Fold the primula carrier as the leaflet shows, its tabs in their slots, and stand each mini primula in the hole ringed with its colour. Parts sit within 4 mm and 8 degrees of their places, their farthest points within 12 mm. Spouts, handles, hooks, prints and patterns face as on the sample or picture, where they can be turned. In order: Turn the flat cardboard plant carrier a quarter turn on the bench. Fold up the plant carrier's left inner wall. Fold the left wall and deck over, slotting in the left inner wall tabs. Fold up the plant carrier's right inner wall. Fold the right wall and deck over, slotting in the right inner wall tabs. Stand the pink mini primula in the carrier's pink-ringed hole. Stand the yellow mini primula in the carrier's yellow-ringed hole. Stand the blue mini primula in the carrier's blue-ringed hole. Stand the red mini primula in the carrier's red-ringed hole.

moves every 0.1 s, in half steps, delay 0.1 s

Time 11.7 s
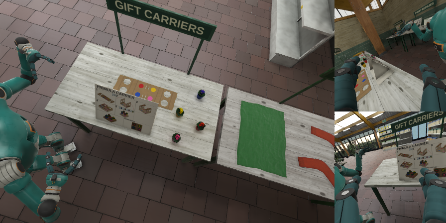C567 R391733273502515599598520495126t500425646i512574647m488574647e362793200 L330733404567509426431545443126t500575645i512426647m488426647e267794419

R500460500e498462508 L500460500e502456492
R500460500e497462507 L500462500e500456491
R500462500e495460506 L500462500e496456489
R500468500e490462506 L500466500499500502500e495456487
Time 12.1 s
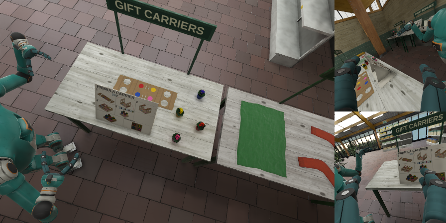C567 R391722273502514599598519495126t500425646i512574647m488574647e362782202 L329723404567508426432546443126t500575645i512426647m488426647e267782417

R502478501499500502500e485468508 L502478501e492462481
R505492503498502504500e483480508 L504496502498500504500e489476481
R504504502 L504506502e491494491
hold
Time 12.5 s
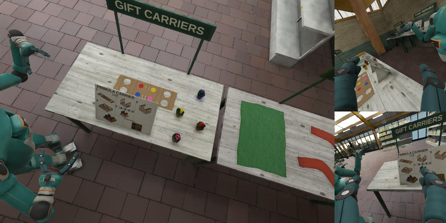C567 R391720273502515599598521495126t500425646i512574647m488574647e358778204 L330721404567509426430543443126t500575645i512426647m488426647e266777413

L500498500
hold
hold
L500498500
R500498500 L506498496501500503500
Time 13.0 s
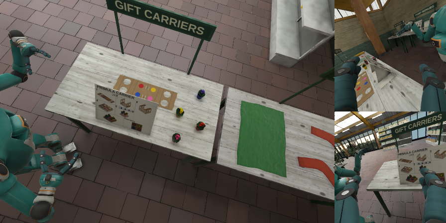C567 R391720273502515599598521494126t500425646i512574647m488574647e359778204 L330721404567509426431543443126t500575645i512426647m488426647e266777414

L515498492500500509500
L522500486499500515500
L529502481500500520500e515484511
L536502475500498524500e522480515
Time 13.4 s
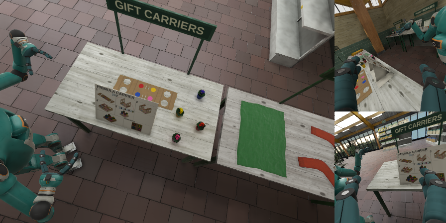C567 R391720273502515599598521494126t500425646i512574647m488574647e359778204 L334721401565515426427537443126t500575645i512426647m488426647e267774416

L543504470500498529500e522476519
L548510465500496533500e523470522
L548512463503492537500e522464524
L550516460503488541500e524458525
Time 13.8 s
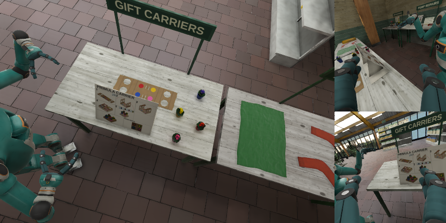C567 R391720273502515599598521494126t500425646i512574647m488574647e359778204 L344723394562530427421519441126t500575645i512426647m488426647e273767421

L552520460505484542500
L551526462506480543500
L548532465508476544500
L542536471509470542500e520446523
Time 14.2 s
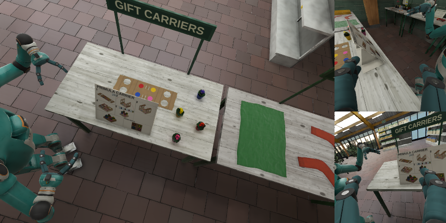C567 R391720273502515599598521494126t500425646i512574647m488574647e359778204 L354728386557550435425499434126t500575645i512426647m488426647e277760425

L540540477511464538500e516442523
L534542485512460535500e515442520
L529544494512458530500e511442519
L525544503512454526500e508440517
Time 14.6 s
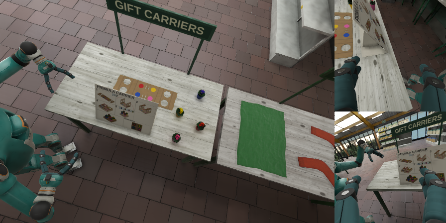C567 R391720273502515599598521494126t500425646i512574647m488574647e359778204 L363739381553574458451485414126t500575645i512426647m488426647e282744430

L519544511511452523500e507440514
L515542520512452517500e501442512
L509538528512452512500e498444510
L505534536512452508500e496446509
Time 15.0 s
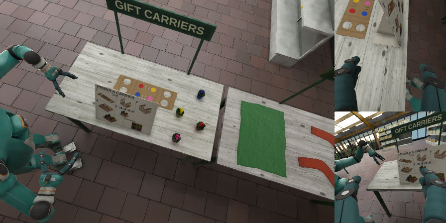C567 R391720273502515599598521494126t500425646i512574647m488574647e359778204 L367748384550584481483488402126t500575645i512426647m488426647e283734433

L502532538511452505500e495450506
L498528541511456501500e491454505
L496522542508460497500e488456503
L492522540506462496500e488462503
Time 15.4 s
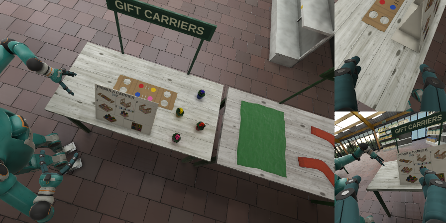C567 R391720273502515599598521494126t500425646i512574647m488574647e359778204 L368755393549587507519497402126t500575645i512426647m488426647e282723434

L490514540507466494500e488466501
L489512537505470494500e488472501
L491510533504474495500e490476502
L492510527504480495500e491480500
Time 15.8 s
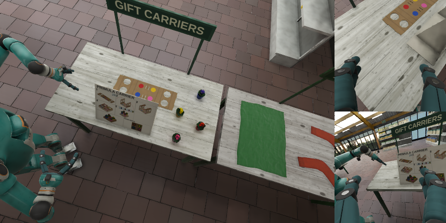C567 R392720273502515599598521494126t500425646i512574647m488574647e359778203 L366760403548584525546500411126t500575645i512426647m488426647e278714435

L492504521503484495500e492482498
L495504515502488496500e493488501
L496504509501492498500
hold
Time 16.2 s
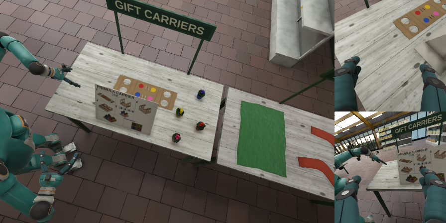C567 R391720273502515599598521494126t500425646i512574647m488574647e359778204 L364761408547582532556500417126t500575645i512426647m488426647e277711435

hold
L500500500
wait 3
R500500504499498502500
R499498511497496501500
R500498518497496501500
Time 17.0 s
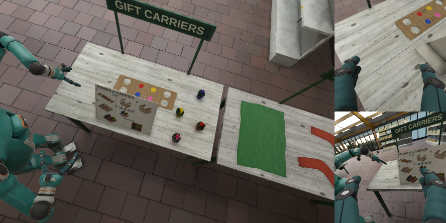C567 R391720274501516599598521495126t500425646i512574647m488574647e360777204 L364761408547582533557500418126t500575645i512426647m488426647e277711435

R500498524497496501500
R499496530495494502500
R497496539495492502500
R497498543492492503500e533484515
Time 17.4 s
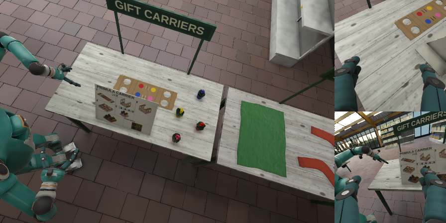C567 R391720279498518598598522498126t500425646i512574647m488574647e363775204 L364761408547582533557500418126t500575645i512426647m488426647e277711435

R495498548490492502500e539480516
R493498552490490502500
R490502555488490503500
R489502557486492502500
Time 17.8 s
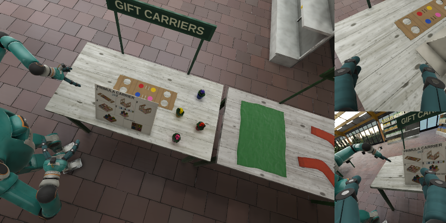C567 R390719291489526596597524505126t500425646i512574647m488574647e374768208 L364761408547582533557500418126t500575645i512426647m488426647e277712435

R488506558486492502500
R484508561484492501500
R485512559480494500500
R484516557478496501500e541446515
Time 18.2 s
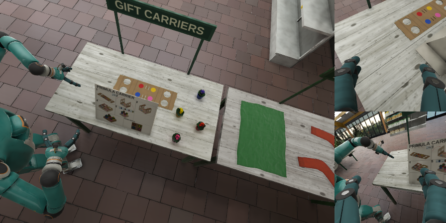C567 R386721305483538591596526508126t500425646i512574647m488574647e384759212 L364761408547582533557500418126t500575645i512426647m488426647e277712435

R486522553478498501500e536444513
R490526550477500498500e534442512
R492530545478504496500e531440510
R497534539478506496500e527436508
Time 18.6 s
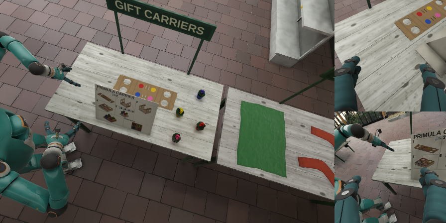C567 R384727316482553583596527504126t500425646i512574647m488574647e391745214 L364761408547582533557500418126t500575645i512426647m488426647e277711435

R502536529478508496500e522436506
R507538523476510495500e518434504
R515540516476514495500e514432502
R523542508477516493500e508434497
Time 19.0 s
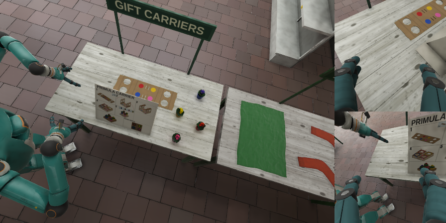C567 R385735323489568572597523493126t500425646i512574647m488574647e396731216 L364760408547582533557500418126t500575645i512426647m488426647e277711435

R529542500478518494500e503436495
R535538492481520493500e498434490
R539538483481522493500e495440487
R544532477484524492500e491444487
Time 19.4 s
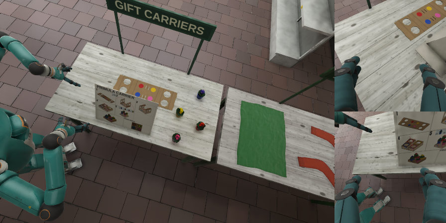C567 R392745322502580561596516476126t500425646i512574647m488574647e396717214 L364761408547582533557500418126t500575645i512426647m488426647e277712435

R548530469486526493500e486444487
R548530463487526494500e484450483
R548524459487526494500e483456481
R547520456489526495500e481458480
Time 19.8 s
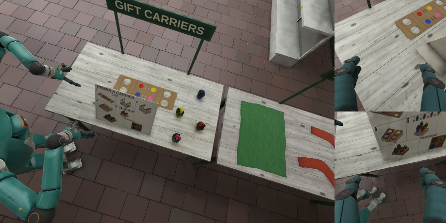C567 R401751316515585551591509458126t500425646i512574647m488574647e393708211 L364761408547582533557500418126t500575645i512426647m488426647e277712435

R546518455493526497500e480468477
R545518452495526496500e480474477
R541514451495524496500e477472478 Le500498500
R536512451495522497500e478476481
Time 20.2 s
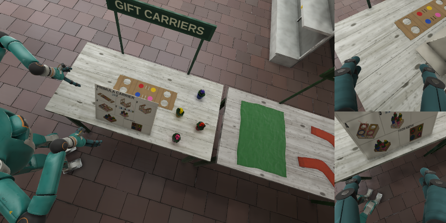C567 R413756304529587540579502439126t500425646i512574647m488574647e387699205 L364760408547582533557500418126t500575645i512426647m488426647e277711435

R533512454496522498500e479482479
R529508456499522497500e479486479
R524510458501518498500e480492482
R521510461500516500500e482492483
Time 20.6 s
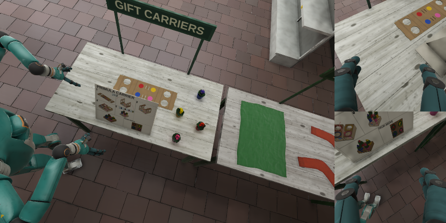C567 R420758294536587533568500427126t500425646i512574647m488574647e382696200 L364761408547582533557500418126t500575645i512426647m488426647e277711435

R518506466500514500500e484494486
R514506471501514498500e484492486
R509508476500512500500
R509504482500508500500
